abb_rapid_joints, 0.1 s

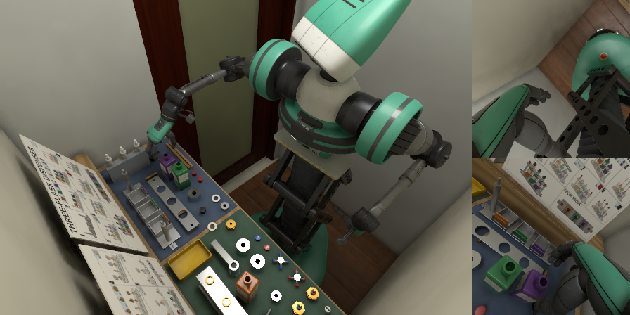R joints -29 57 30 124 53 -66 16, 390 -405 1011, 1 0 -100, 100 -1 1, 65, tips 15 7 124, 24 86 125, 6 86 125, -10 40 66, -21 39 60. L joints -57 16 9 135 -149 103 -89, 26 209 834, -37 -74 -56, 25 -66 71, 96, tips 15 12 123, 21 -106 124, 4 -106 125, -13 -107 122, -28 -104 102. Torso joints 369. Base. Camera 716 332 1846, -45 -47 -76, -72 70 0
T_ROB_R: MoveAbsJ [-29.1,56.6,30.1,124.3,53.4,-65.7,16.4], vmax, fine, tool0;
T_ROB_R: g_MoveTo 64.6;
T_ROB_R: Set_thumb [15.0,6.7,124.4];
T_ROB_R: Set_index [24.0,86.3,125.3];
T_ROB_R: Set_middle [6.2,86.5,124.9];
T_ROB_R: Set_ring [-9.7,39.9,66.1];
T_ROB_R: Set_little [-21.1,38.7,60.0];
T_ROB_L: MoveAbsJ [-56.8,16.4,9.2,135.4,-149.0,103.1,-88.7], vmax, fine, tool0;
T_ROB_L: g_MoveTo 96.0;
T_ROB_L: Set_thumb [15.1,12.0,123.1];
T_ROB_L: Set_index [21.1,-105.7,124.2];
T_ROB_L: Set_middle [4.0,-106.2,125.3];
T_ROB_L: Set_ring [-12.6,-106.9,121.5];
T_ROB_L: Set_little [-28.2,-104.4,102.2];
Set_torso [368.7];
Set_base [0.0,0.0,0.0];

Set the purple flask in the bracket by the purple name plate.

T_ROB_R: MoveAbsJ [-29.2,56.2,28.7,123.7,52.4,-64.5,16.3], vmax, fine, tool0;
T_ROB_R: g_MoveTo 64.5;
T_ROB_R: Set_thumb [15.1,6.8,124.4];
T_ROB_R: Set_index [23.9,86.4,125.2];
T_ROB_R: Set_middle [6.2,86.6,124.9];
T_ROB_R: Set_ring [-9.8,39.8,66.0];
T_ROB_R: Set_little [-20.8,38.7,60.0];
Set_base [-0.1,0.1,0.0];
